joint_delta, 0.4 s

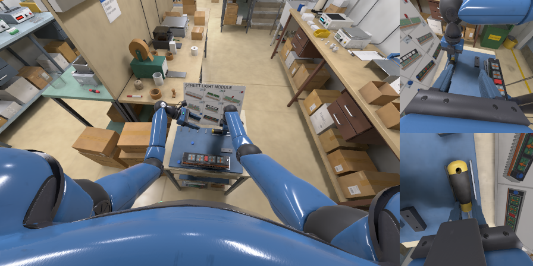R joints -10 39 44 0 -82 -80, 638 -121 35, 0 0 -100, 100 -1 0, 26. L joints 5 23 82 62 -101 100, 570 62 209, 0 -87 -50, -100 0 -1, 59. Torso joints 833. Base. Camera 100 7 845, 53 5 -84, 9 -100 0

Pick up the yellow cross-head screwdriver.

R503450686556372503474 L500499502500500501500
